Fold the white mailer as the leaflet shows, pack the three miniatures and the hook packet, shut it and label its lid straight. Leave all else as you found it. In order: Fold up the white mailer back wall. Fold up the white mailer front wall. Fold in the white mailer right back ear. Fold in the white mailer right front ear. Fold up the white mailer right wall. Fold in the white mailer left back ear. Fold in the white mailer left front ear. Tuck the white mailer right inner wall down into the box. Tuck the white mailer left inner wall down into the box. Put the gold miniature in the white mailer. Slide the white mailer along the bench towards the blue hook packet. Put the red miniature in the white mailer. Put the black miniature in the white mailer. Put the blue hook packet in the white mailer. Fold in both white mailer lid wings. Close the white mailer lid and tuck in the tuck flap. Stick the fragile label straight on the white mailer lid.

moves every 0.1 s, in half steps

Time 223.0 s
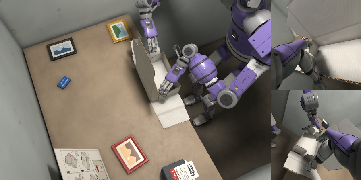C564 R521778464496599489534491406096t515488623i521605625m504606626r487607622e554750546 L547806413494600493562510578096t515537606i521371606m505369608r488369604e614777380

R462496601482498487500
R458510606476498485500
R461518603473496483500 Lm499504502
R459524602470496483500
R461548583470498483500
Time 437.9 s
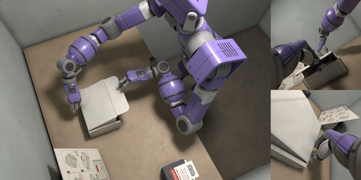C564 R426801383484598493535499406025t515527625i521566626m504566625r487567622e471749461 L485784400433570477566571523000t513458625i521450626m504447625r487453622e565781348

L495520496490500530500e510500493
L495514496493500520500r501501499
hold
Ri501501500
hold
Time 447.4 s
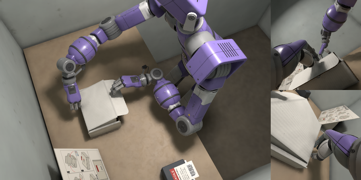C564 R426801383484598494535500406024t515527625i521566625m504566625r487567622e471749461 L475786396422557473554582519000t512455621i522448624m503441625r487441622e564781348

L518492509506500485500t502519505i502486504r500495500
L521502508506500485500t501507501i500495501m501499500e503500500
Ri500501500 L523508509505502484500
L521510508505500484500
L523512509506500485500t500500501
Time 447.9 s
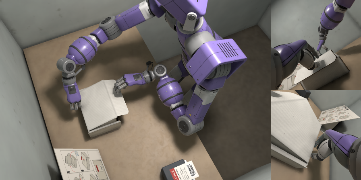C564 R426801383484598494535500406025t515527625i521566625m504566625r487567622e471749461 L481788398432569476565572523013t514468623i522439626m503439625r488439621e566781348

L521510508505500486500t501500501i499500500
L512506504502500491500i499500499
hold
hold
hold
L498510499
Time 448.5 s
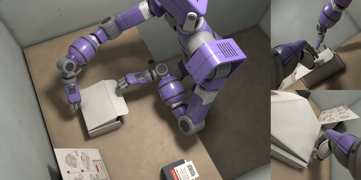C564 R426801383484598494535500406025t515527625i521566625m504566625r487567622e471749461 L484789399436573477569568524013t515468624i521439625m503439625r488439621e567782349

L498518499500500503500
L498520499
Ri500500501 L497520498
L494514498499500502500
L490508497498500506500
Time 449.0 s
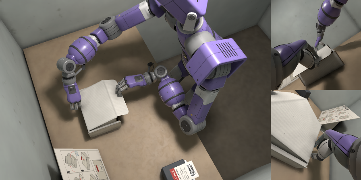C564 R426801383484598494535500406025t515527625i521567626m504566625r487567622e471749461 L483794399434572477568569524013t515468624i521439625m503439625r488439621e568782349

L488504496496500512500
Ri500499499 L489502494495500516500m501499500
Ri501499499 L492502497496500512500e494498495
Lt501498500
L497500500499500502500m500499501
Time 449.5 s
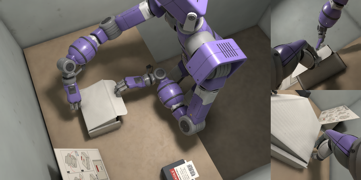C564 R426801382484598494535500406024t515527625i521566625m504566625r487567622e471749461 L481795398428565475561576521015t515469625i521439625m504439625r488439621e567782349

Lt500497499
L498500499t500496499
Ri500501500
L492496497497500508500
L486490495494500518500t501496499
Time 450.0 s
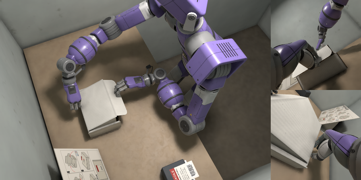C564 R426801383484598494535500406024t515527625i521566625m504566625r487567622e471749461 L480794398426562474559578520014t515469625i521439625m504439625r488439621e567782349

L483490492493500522500
L485492494493500520500m499499501
L491496496496500512500t501495499
hold
hold
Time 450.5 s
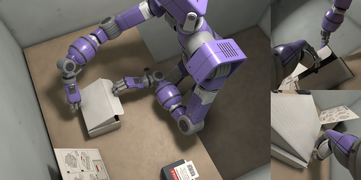C564 R426801383484598494535500406025t515527625i521566625m504566625r487567622e471749461 L477791397418550472547587516014t515468624i521439625m504439625r488439621e566782349

L488500493496500512500
L478500489492500521500
Ri501500501 L476502489492500521500
L477502491494500518500m500500501
L485502494
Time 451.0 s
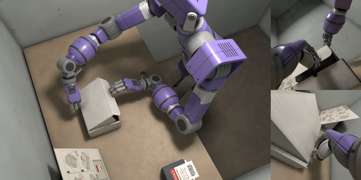C564 R426801383484598494535500406025t515527625i521567626m504566625r487567622e471749461 L473791395411535469533594511013t515467624i521439625m503439626r488439621e563782350

Lm501501500
Ri501500499 L495500496m501500500
hold
L497500498502500497500
Ri501500500 L492504497506498482500t500498500e498496493
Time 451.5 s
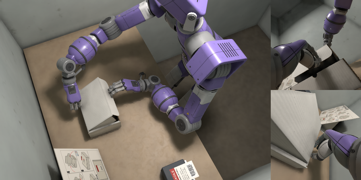C564 R426801383484598494535500406024t515527625i521566625m504566625r487567622e471749461 L472791394411535470533594512012t516466624i521439625m504439625r488439621e563782350

L489508494512498464500e498494489
L491508496515500456500t499500500e501494488
L495510496516500455500t499502500e499496492
L498512499516500455500t499503500i500499501e494496495
L500514500516500455500i500498501m499497501e488496499
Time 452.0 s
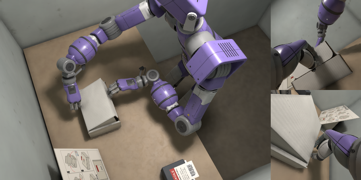C564 R426801383483598494535500406024t515527625i521566625m504566625r487567622e471749461 L472794394432569476565573523010t515466624i521440625m505441625r488439621e562781348

L500516500516500455500i500498501e483496500
L501518498515500456500e480496500
L501514498510500470500m500495502
Ri500500501 Li500501500m500494503
L497504498m500493503
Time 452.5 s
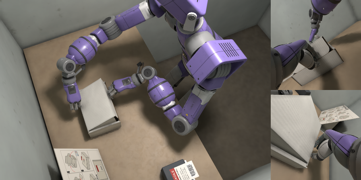C564 R426801382484598494535500406024t515527625i521566625m504566625r487567622e471749461 L474798395454587483582549529012t515467624i521439626m504442624r488439621e559780348

hold
R500498500i501500500 Lm500493502
R492478497
R485452494
R493422492501500496500
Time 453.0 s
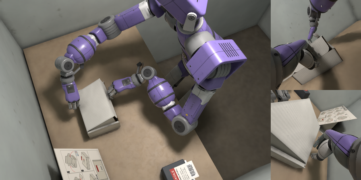C564 R424796382484598494535500406025t515527625i522566626m504566625r487567622e470747460 L473798395454587484582549529014t515467624i521439626m504437626r488439621e559780348

R515414496502502491500
R551436498506506482500i499500499
R584468500509508472500 Lm500499500
R600486502509508472500e503516532
R599490504506506479500 Lm499500500
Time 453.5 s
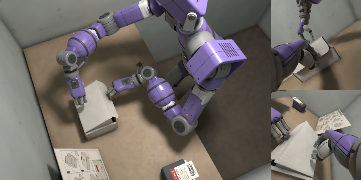C564 R441782382501600499530499404024t515527625i521566625m504566625r487567622e469745465 L473798395455588484583548529014t515467624i521439626m504437626r488439621e559780348

R590498502504504488500 Lm499500500
R566506502 Lm500501500
R540516503
R522522504497500500500
R515524504498500503500
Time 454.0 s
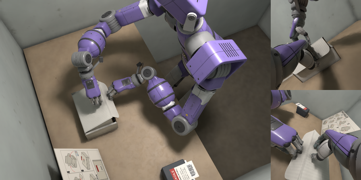C564 R457784382505600500528499404024t515527625i521566625m504566625r487567622e471750472 L473798395455588484583548529013t515467624i521439626m504439625r488439621e559780348

R512522504499500504500t500501500 Lm500499500
R508514503
Li500499500
hold
Rt501500500
R500498500t501497500i500503500m500503500r500503500 L500500500500500503500
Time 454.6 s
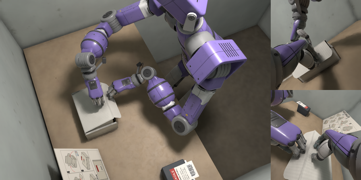C564 R459787383503600500528499404024t514528624i521566625m504566625r487567622e472752473 L473798395455588484583548529013t515467624i521440625m504439625r488439621e559780348

R497486498t501490499i500509500m500509500r500509500 L508502503495500516500i500498500
R488474496t500485499i500513500m500514500r500512500 L515504506489500532500m500499501
R474474495506508505500t500483500i500516500m500516500r500513500 L518508506486500539500
R458482493516516509500t500483500i500517500m500517500r500516500 L514510505485500541500e526506502
R446494492523522512500t500483500i500517500m500517500r500519500 L509512504485502541500i500501500m500501499e515504504
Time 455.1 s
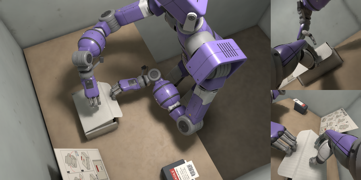C564 R453782382500600505522505403063t515508624i521586625m504586625r487584622e470748470 L476798395433570476566571524014t515467624i521438625m504438626r488439621e565782349

R439500492526526515500t500486500i500513500m500514500r500515499 L508512503486502539500e510504507
R436502492528528516500t500492500r500509499 L505508504492500524500
R436502492528526516500i500503500
R434504491530526517500
R434506491527526517500 L500500500500500500500
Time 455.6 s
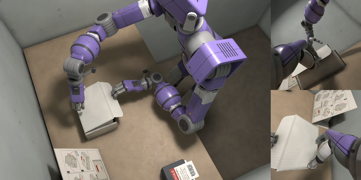C564 R436782382492594533495532405090t515494624i521599625m504599625r487600621e467738455 L476799396421555472551584518013t515467624i521439625m504439625r488439621e567783350

R446512492522522514500 Lm500500501
R462522494516516512500
R475530497
R487534498503502502500
R496534499 Lm500499500
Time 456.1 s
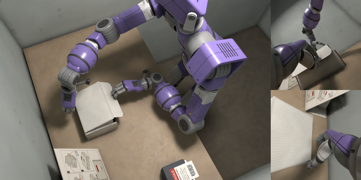C564 R426788381490588546481543412090t515494624i521599625m504599625r487600621e470735444 L476799396421554472551584518013t515467624i521439625m504439625r488439621e567783350

R500528500
R503524500
R504522501
R508516503
R509508504
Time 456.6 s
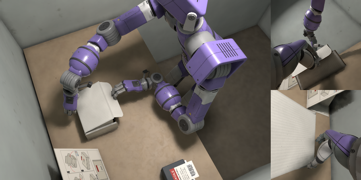C564 R427795381490588546481543412090t515494624i521599625m504599625r487600621e471738444 L476799396421554472551584518013t515467624i521439625m504439625r488439621e567783350

R506502502
hold
hold
L497498498499500502500
L491494496499500504500
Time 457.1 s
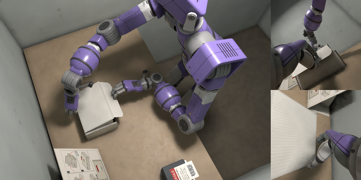C564 R428795381490588546481543412090t515494624i521599625m504599625r487600621e471739445 L476799396421554472551584518013t515467624i521439625m504439625r488439621e566782350

L489490494498500506500
L491486496
L491482496499500502500
L489480494499500504500
L488480493498500506500t501499500
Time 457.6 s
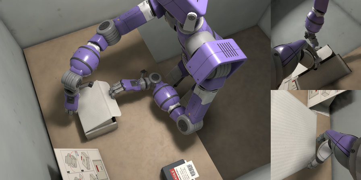C564 R428795381490588546481543412090t515494624i521599625m504599625r487600621e471739445 L473794395418550471547587517014t515468624i521439625m504439625r488439621e565782349

L488484493497500508500
L492490497
Lt500498500
hold
hold
L490500497497502510500t500498500
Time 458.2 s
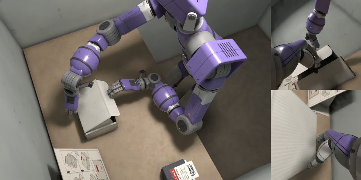C564 R428795381490588546481543412090t515494624i521599625m504599625r487600621e471739445 L472792394417547470545588516014t515468625i521439625m504439625r488439621e564781349

L483500492494502518500
L480500490494500515500t500498500
L480500490
L482502491503500492500
R500502500 L482504491509500477500t500497499m500500501e492494491
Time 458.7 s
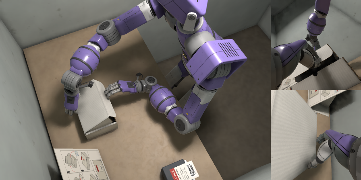C564 R427795381490588546481543412091t515494624i520600625m504599625r487600621e471739445 L467792392414540470538592513013t515467625i521439625m504440625r488439621e562781349

R500504500 L485504494512500467500t500498499e491492488
R500508500i501499501 L489504494512500464500t500501499
R500510500 L494504498511500468500t500502500
R500512500 L498506499509500474500m500498501
R500510500i501498500 L500508500507500478500m500497501
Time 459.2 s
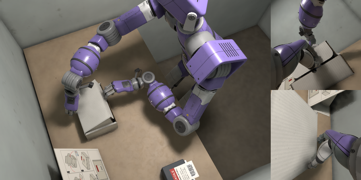C564 R427797381490588545480543412090t515494624i521600626m504599625r487600621e471739444 L466794391429566475562575522011t515467624i521440625m504441625r488439621e560780347

R500510500 L502512501507500478500
R502510501 L502512501509500474500
R502510501i502499500 L500512500511500471500m499496501e485494496
R499510502 L500510500511500471500m499495501e481492496
R500510500 L500510500509500474500m499494502
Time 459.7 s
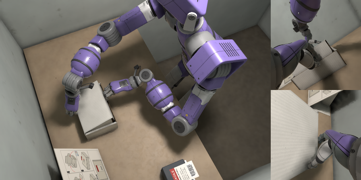C564 R427798381490589545480543412090t515494624i520599625m504599625r487600621e472740444 L468796392444581481576559527011t515467624i521439625m504442624r488439621e558779347

L498508499506500482500m500493502
Lm500492503
hold
L497502498m500491503
L498502499t500503500i500497500m500488503r500497500
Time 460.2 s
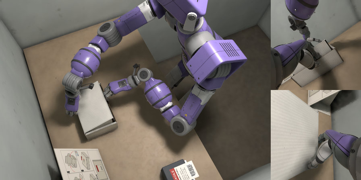C564 R427799381490589545480543412090t515494624i521599625m504599625r487600621e472740444 L468798393453587484582550529012t515467624i521439625m504441625r488438621e557779347

R502504501i502499501 L507500500t500505500i500494500m500484502r500495500
R502506501 L517494500t500505500m500484502r500495500
R502510501 L528486493m500487501
R502514501 L537480480
R502516501 L549476464498500503500m500504499e540486460
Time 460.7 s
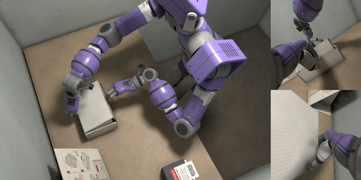C564 R427800381490588546480543412094t514491623i521599626m504599625r487600621e472740443 L476794390453586484582550529029t515473624i521434625m504424626r488433621e561779345

R502518504t501504501 L557476453496498509500m500509499e555480449
R501518506t501505502 L567480440494496515500e575474443
R499516504t501507502 L569484434491496518500e585464443
R500516503 L552484434492496521500m500502500e575460449
R500512503t500508502i501499500 L533484432492496521500e561456455
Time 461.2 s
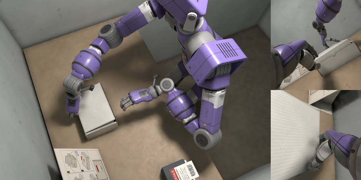C564 R427802381490588546480543412094t516490624i522599626m504599625r487600621e473741443 L491788373440576477571565527025t515473624i521433625m504433626r488433621e580770330

Rt499509502 L529486424492494521500e559446454
R500508503t499509502 L538486411491494523500e564430451
R497496500t499510502i500499500 L562486399491494523500e578408448
R493478500 L590488400490496520500e582392454
R492458497499498502500t499509502 L614492420491496516500
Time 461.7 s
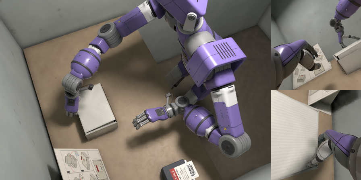C564 R427800381490588546481544412084t515499626i522598626m504599625r487600621e472740443 L509784347427561468556580524024t515473624i521433625m504434626r488433621e600748316

R494444501t500499500i500501500 L632498446493498510500
R497438510494494498500t500495499e481476533 L621504468495500504500
R502444524486488495500t500494499i499501500e475484557 L605510476494500501500
R505460546477480491500t500496499 L594512468494498498500
R509476562470474487500 L590514452494498498500
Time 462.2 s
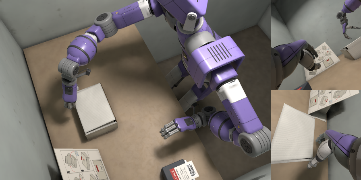C564 R427786387489594533493532406090t515495625i521599626m504599625r487600621e467737455 L538785337426557465554582519024t515473624i521433625m504434626r488433621e611725313

R510486570467470488500 L588514446495500496500
R511486573465468487500 L589514441495500496500
R509488572465468487500 L586514442494500498500
R508490566467472488500 L587514443
R506494539479482492500 L587512443494498498500
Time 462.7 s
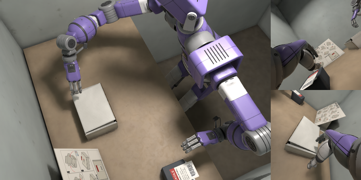C564 R430782404494600499521501402090t515494625i521599626m504599625r487600621e469744483 L563788321426557464556582515024t515473624i521433625m504434626r488433621e612715312

R501498516 L590514442494498498500
L587514443494498498500
L585518443495500496500
L558532456
L530548470496498499500
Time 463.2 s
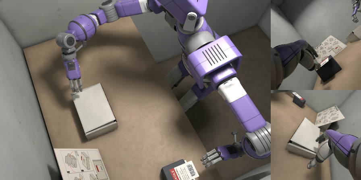C564 R430782405495600498523499403090t515494625i521599626m504599625r487600621e470745484 L582794307427557463558581511024t515473624i521433625m504434626r488433621e613717313

L502550481496496502500
L484542488498498503500
L485526494
hold
hold
hold
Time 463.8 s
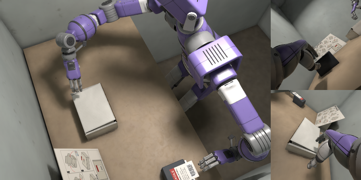C564 R430782405495600498523499403090t515494625i521599626m504599625r487600621e470745484 L580801305426555462556582510024t515473624i521433625m504434626r488433621e614726314

hold
hold
L503500500
hold
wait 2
R535504473498496499500t500505500i500496500m500494500r500494500 L490502497499500502500
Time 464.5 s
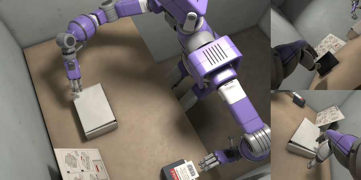C564 R431782404495600498523499403090t515494625i521599626m504599625r487600621e470745484 L580801305426555462556582510024t515473624i521433625m504434626r488433621e614726314

R571510448500494497500t500510500i500490500m500489500r500488500 L479502492498500503500
R581510441501492498500t500511500i500490500m500488500r500487500 L476502489499500504500
R583510439500492497500t500510500i500490500m500488500r500487500 L476502489499500504500
R584512440500492497500t500510500i500490500m500488500r500488500 L476500489498500503500
R579514444498492499500t500510500i500490500m500488500r500488500e504514471 L477500491498502503500
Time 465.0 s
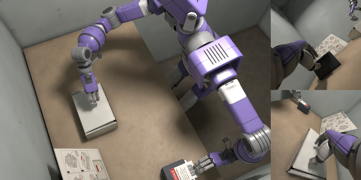C564 R453785388497600498530499405055t515511625i521582626m504580625r487579621e472750478 L574801302424552461553584509024t515473624i521433625m504434626r488433621e613726314

R552518464498494499500t500509500i500489500m500488500r500488500 L483502492499502504500
R528524483t500509500i500488500m500489500r500490500 L485502494
R511526496t500510500i500493500m500495500r500495500 L484500495499500502500
R504524501t500509500i500493500m500496500r500497500 L486498495499500502500
R503520502499500502500t501509498i500492498m500495499 L492500497
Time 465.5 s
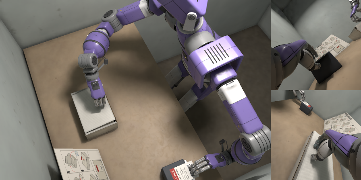C564 R459791384498600497532498405030t515524625i521569626m504568625r487568621e473753476 L570801301422550461551586508024t515473624i521433625m504434626r488433621e613727314

R503516502t500502500i500497500m500498500
R503514502499500502500t500501500
R503514502
R503516502500500503500t500499500
R503516502499500504500
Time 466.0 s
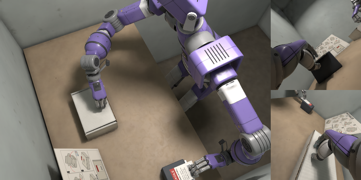C564 R460795384495600496532498405023t515528624i520566626m504566625r487567621e474755477 L569801301422550461551586508024t515473624i521433625m504434626r488433621e613727314

R504516505i501500499
R502514504499500502500
R500510503
hold
hold
R500498500
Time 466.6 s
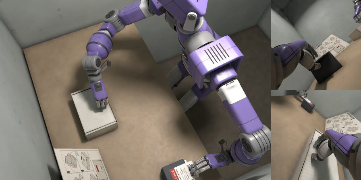C564 R461798385494600496532498405023t515528624i521566625m504566625r487567621e475756479 L569801301422550461551586508024t515473624i521433625m504434626r488433621e613727314

R500486500
R494470501
R475466514
R453470527501500498500
R437476538502502497500
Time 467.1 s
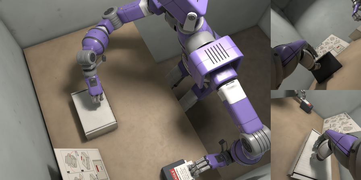C564 R455791388494600496532498405024t515527624i521566625m504566625r487567621e473753480 L569801301422550461551586508024t515473624i521433625m504434626r488433621e613727314

R428480544
R425482547
R425482547503500500500
R423482547504502498500
R428484544
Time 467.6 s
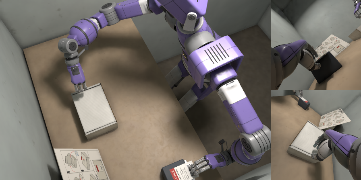C564 R433786402497600498531499405024t515527624i521566625m504566625r487567621e470747482 L569801301422550461551586508024t515473624i521433625m504434626r488433621e613727314

R458490526
R486496509
hold
hold
Lt500496500i500505500m500506500r500505500
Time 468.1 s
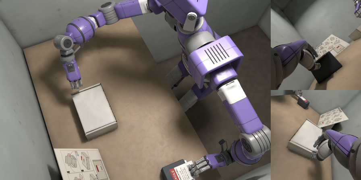C564 R430785404496600498531499405024t515527624i521566625m504566625r487567621e469745481 L569801301422550461551586508024t515473624i521433625m504434626r488433621e613727314

hold
Lt500496500i500505500m500506499r500505500
Lt500496500i500505500m500506500r500505500
Lt500496500i500505500m500505500r500505500
Lt500496500i500505500m500505500r500505500
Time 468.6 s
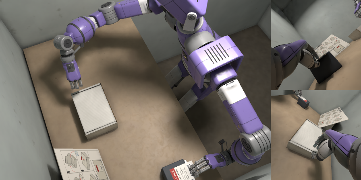C564 R430785404496600498530500405024t515527624i521566625m504566625r487567621e469745481 L569801301422550461551586508008t515466624i521442625m504444626r488442622e613727314

Lt500496500i500505500m500506500r500505500
Lt500496500i500505500r500505500
Lt500496500i500501500m500501500r500505500
Lt500499500i500501499m500502499r500504500
Lt500494498i500506498m500504498r500506500
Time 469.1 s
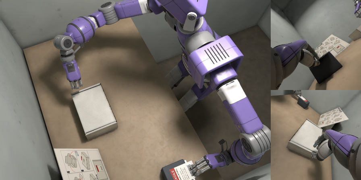C564 R430785404496600498530500405024t515527624i521566625m504566625r487567621e469745481 L569801301422550461551586508002t515463625i521444626m504447626r488449622e613727314

Lt501488495i499510496m500506497
Lt501484494i499512496m501507497
Lm501508496r501503498
Lr501504498
Lr501503498
Lr500502499
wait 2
